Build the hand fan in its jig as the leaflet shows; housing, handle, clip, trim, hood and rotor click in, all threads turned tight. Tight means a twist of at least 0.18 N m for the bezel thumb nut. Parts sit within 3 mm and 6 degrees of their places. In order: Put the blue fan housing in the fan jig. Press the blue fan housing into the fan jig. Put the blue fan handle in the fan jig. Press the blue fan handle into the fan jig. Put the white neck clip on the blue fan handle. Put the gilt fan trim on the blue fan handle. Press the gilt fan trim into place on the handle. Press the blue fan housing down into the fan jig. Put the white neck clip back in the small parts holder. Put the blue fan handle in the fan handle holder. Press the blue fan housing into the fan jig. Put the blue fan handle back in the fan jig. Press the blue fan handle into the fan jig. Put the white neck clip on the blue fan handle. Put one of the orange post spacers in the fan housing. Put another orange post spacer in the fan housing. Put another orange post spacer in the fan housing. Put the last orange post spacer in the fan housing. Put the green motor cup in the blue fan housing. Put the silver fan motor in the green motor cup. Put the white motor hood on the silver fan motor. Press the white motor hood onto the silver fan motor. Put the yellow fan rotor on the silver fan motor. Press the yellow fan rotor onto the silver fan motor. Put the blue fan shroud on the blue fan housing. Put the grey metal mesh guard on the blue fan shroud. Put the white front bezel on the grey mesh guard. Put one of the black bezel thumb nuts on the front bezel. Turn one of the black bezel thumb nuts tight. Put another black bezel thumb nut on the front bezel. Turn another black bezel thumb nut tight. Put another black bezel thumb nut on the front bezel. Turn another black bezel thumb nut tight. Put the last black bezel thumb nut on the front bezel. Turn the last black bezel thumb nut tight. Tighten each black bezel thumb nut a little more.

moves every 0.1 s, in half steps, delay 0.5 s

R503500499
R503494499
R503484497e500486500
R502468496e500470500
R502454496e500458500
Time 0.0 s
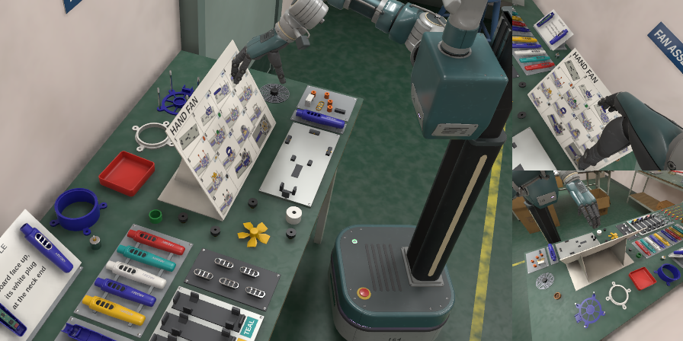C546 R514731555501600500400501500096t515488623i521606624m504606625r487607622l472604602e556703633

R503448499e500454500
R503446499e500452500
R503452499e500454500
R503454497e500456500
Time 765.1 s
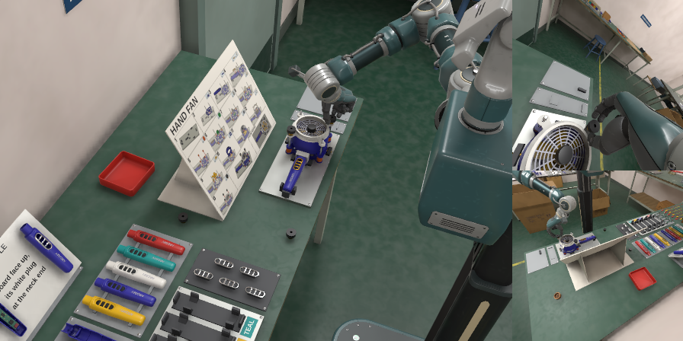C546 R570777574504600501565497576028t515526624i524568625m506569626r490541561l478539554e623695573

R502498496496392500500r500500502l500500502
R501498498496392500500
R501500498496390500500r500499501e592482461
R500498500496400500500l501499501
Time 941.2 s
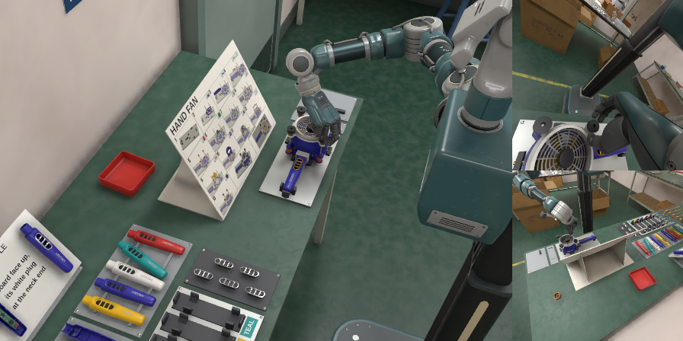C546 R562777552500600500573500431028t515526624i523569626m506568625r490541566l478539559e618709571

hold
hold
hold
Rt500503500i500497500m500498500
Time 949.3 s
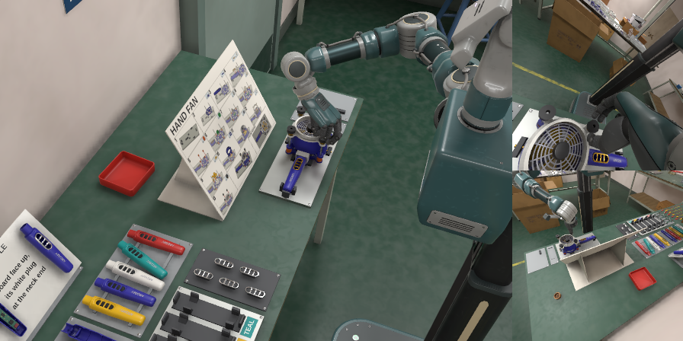C546 R562777552501600500586499448028t515525625i523568626m506568625r490540566l479539559e615706572

hold
hold
Rt500502500i500497500
Rt500506500i500493500m500495500
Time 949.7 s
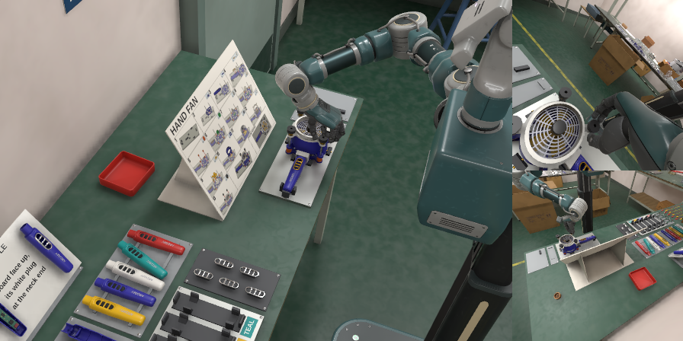C546 R562777552501600500600499495028t515525625i523568626m506568625r490540566l479539559e609706571

Rt500506500i500493500
Rt500506500i500493499m500495500
Rt500500499i500498499m500495500
R501500498t500506498i500494498m500498499
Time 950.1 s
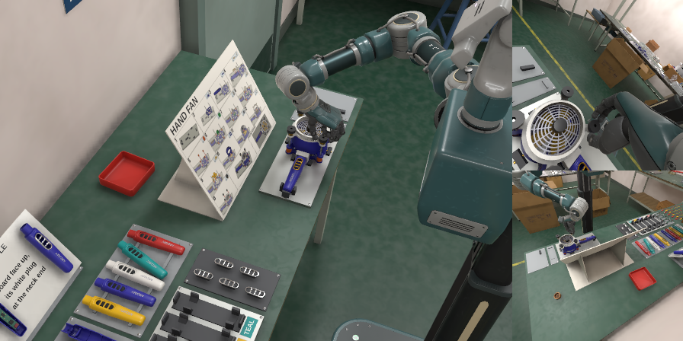C546 R562777552501600501600499497028t515525625i523568626m506568625r490540566l479539559e608706571

Rt501512497i499492498m500497498r500500498l500501498
Rt502517495i498490497m499495497r500500497l500500497
Ri498490497m499494497
R501500498500508500500r500500497l501500498
R501498498500522500500m500494498r500500497l501501498
R501498498500546500500l501501498
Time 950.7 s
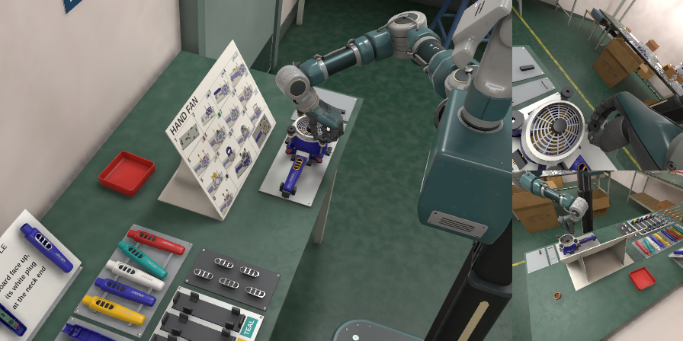C546 R562777552501600501600499497020t515528625i524563626m507563626r490540566l479539559e609706571

R501500498500568500500r499500497l500500498
R501500498502586501500e530490506
R501498498502598501500r500501497l500500498
R501498498501602503500
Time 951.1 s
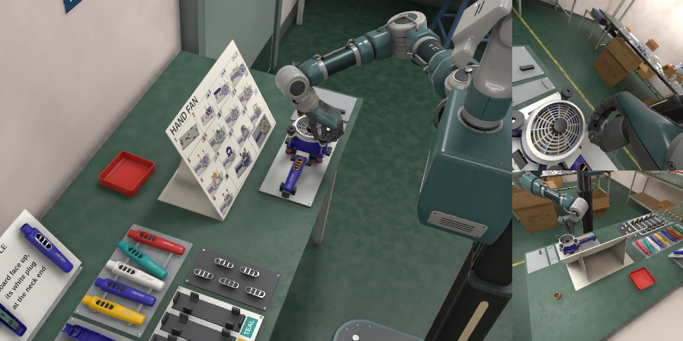C546 R562777552501600501600499495017t514530624i524563626m506563625r491540563l479539556e608706571

R501500498499604502500
R501498498499604502500t504515496r499501498l500501499
R501498498502604501500
R503498499502604501500
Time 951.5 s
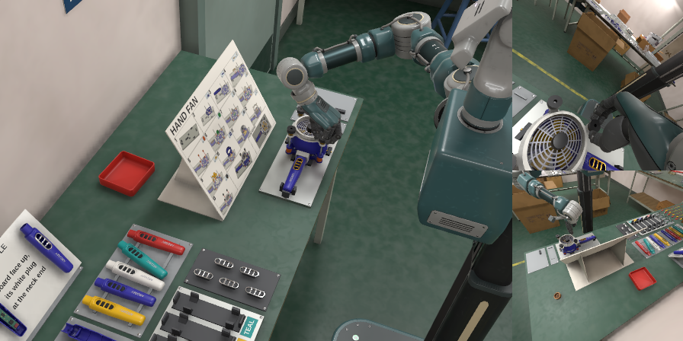C546 R562777552501600501588499453017t514531624i524563626m506563625r490540559l479540554e612705572

R503498499501604503500r500502499l500501499
R503498499501604503500
R503498499501604503500
R501500498502596501500
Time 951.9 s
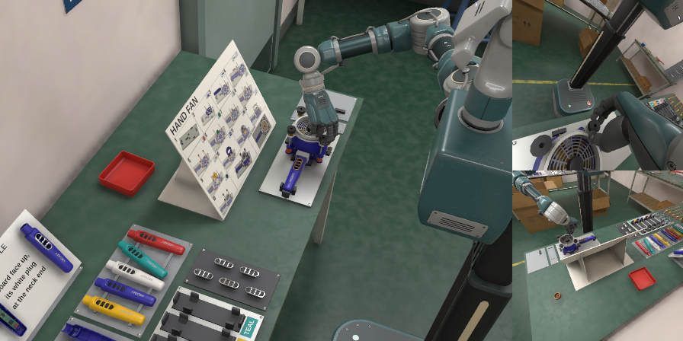C546 R562777553501600500533500406017t514530624i524563626m506563625r490541557l479540552e625703572

R503500499502584501500
R503500499502576501500
R503500499502566501500
R502498496502556501500
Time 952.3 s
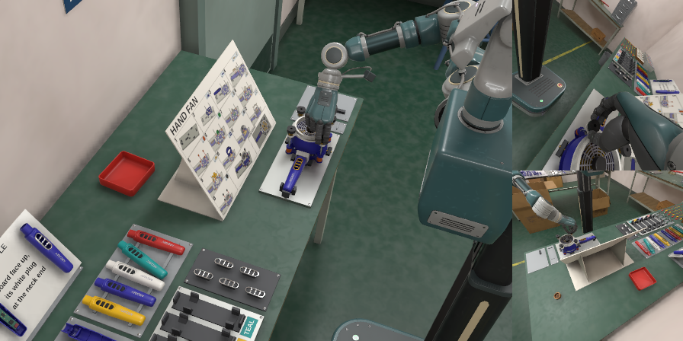C546 R562777553502600500460501408018t515530624i524563626m506563625r490543556l478542551e641696571

R502500496502550501500
R502500496502548501500
R502498496502548501500
R501500498500550500500
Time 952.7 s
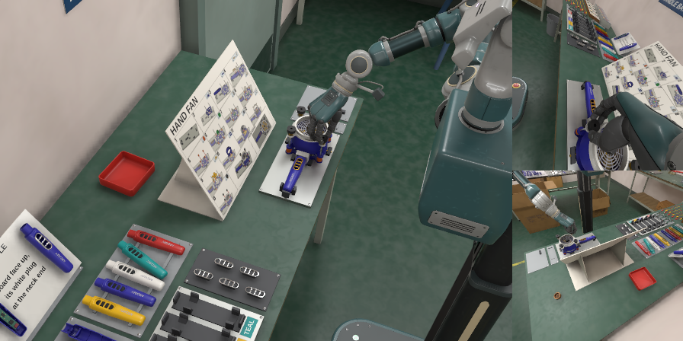C546 R562777553502600500414501450017t515531624i524563626m506563625r490543556l478542551e651688568

R501500498500554500500
R501498498502552501500
R501498498502546501500
R500498500502538501500t506515496i498489497
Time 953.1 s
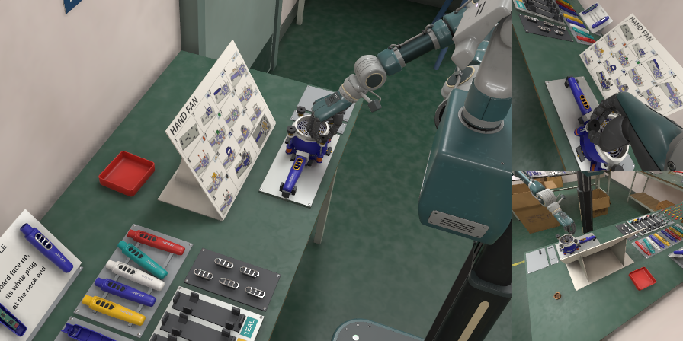C546 R562777553501600501401501484017t514531624i524563626m506563625r490543556l478542551e654685567

R500498500500522500500
hold
hold
Rt505511497i498493498m500496498
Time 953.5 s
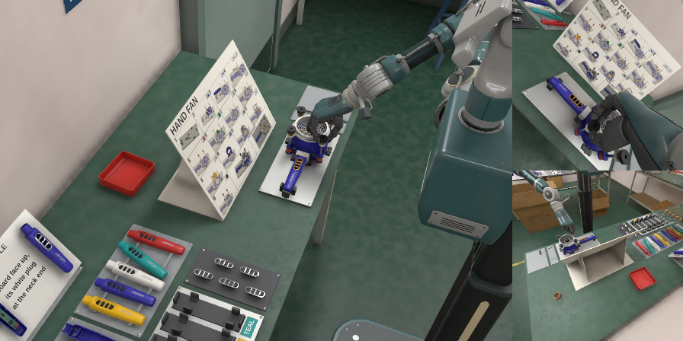C546 R562777552501600500402501520017t513531624i524563626m506563625r490543556l478542551e654686567

Rt502503499i499498499m500499499
Rt500499500i500501500m500501500
Rt500499500i500501500m500501500
Rt500499500i500502500m500502500
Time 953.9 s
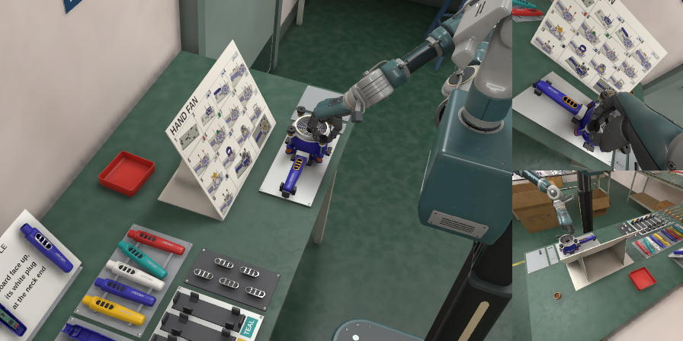C546 R562777553501600500407501536019t513529624i525562626m506563625r490543556l478542551e653688568

Rt500498500i500502500m500503500
Rt501495500i499507499m500505500r500499502l500499501
Rt501497500i499505499m500503500r500498504l500498504
Rt502499500i499503500r500496505l501497504
Rr500498506l501499505
R502498496500498500500i500499500r500500504
R502498496500484500500r500501503l500500503
R502496496500468500500r500500502
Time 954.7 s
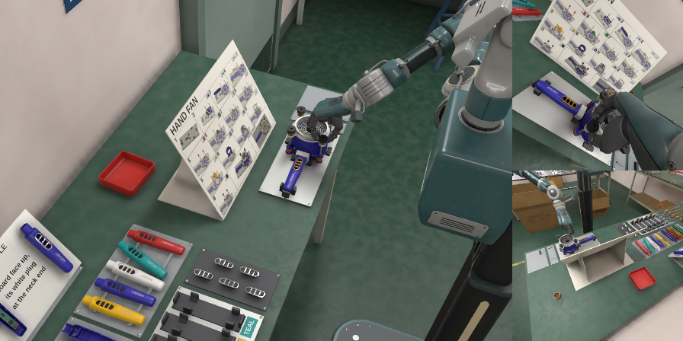C546 R562777553501600500407501536026t513526625i525566626m506567625r490543556l478542551e653688568

R501496498500458500500r500500502l500500502
R501496498500454500500r500500502
R501498498500452500500
R501498498500450500500
